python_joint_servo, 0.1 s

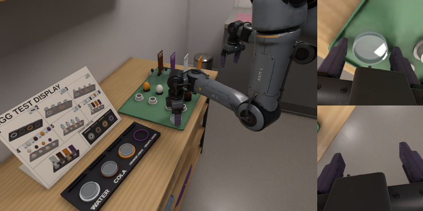R joints 17 -3 -11 80 -1 -97 12, 523 -148 92, 0 0 -100, 0 -100 0, 94. L joints -13 -1 7 104 48 -91 14, 318 342 28, 0 -1 -100, 94 -35 0, 73. Torso joints 607. Base. Camera -299 709 680, 71 -32 -63, -44 -89 -4
right.servo_j([0.296, -0.060, -0.189, 1.397, -0.014, -1.698, 0.212])
right.gripper.move(0.094)
left.servo_j([-0.230, -0.015, 0.121, 1.813, 0.843, -1.595, 0.248])
left.gripper.move(0.073)
torso.move(0.607)
base.move(0.000, 0.000, 0.000)

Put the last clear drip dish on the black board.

left.servo_j([-0.226, -0.020, 0.124, 1.805, 0.841, -1.587, 0.246])
left.gripper.move(0.050)
